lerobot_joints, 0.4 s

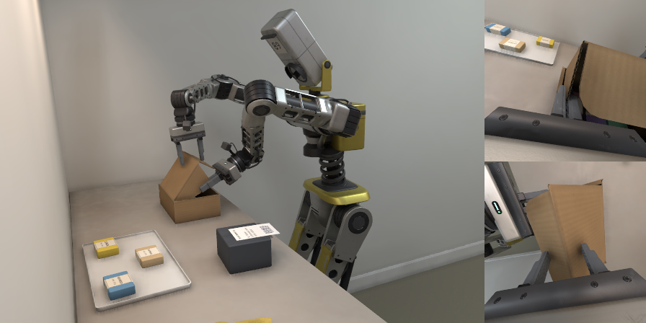R joints 110 8 -109 67 -61 88 -43, 492 -24 1061, -10 -1 -99, 99 12 -10, 60. L joints 109 9 -133 122 -147 87 140, 477 74 984, 88 12 -46, 15 -99 2, 2. Torso joints 439. Base. Camera 703 1348 1371, -27 -94 -23, -96 28 -4
{"right_j1.pos": 110.3, "right_j2.pos": 7.9, "right_j3.pos": -108.8, "right_j4.pos": 66.9, "right_j5.pos": -60.9, "right_j6.pos": 88.1, "right_j7.pos": -42.8, "right_grip.pos": 55, "left_j1.pos": 109.5, "left_j2.pos": 9.3, "left_j3.pos": -132.8, "left_j4.pos": 121.9, "left_j5.pos": -147.4, "left_j6.pos": 87.2, "left_j7.pos": 139.6, "left_grip.pos": 2, "t1.pos": 438.5, "forward.pos": 0.0, "left.pos": 0.0, "turn_left.pos": 0.0}

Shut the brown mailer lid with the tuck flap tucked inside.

{"right_j1.pos": 107.4, "right_j2.pos": 5.7, "right_j3.pos": -109.5, "right_j4.pos": 61.5, "right_j5.pos": -61.4, "right_j6.pos": 88.5, "right_j7.pos": -45.4, "right_grip.pos": 54, "left_j1.pos": 109.5, "left_j2.pos": 9.0, "left_j3.pos": -132.6, "left_j4.pos": 121.9, "left_j5.pos": -147.2, "left_j6.pos": 87.6, "left_j7.pos": 139.5, "left_grip.pos": 0, "t1.pos": 438.4, "forward.pos": 0.0, "left.pos": 0.0, "turn_left.pos": 0.0}
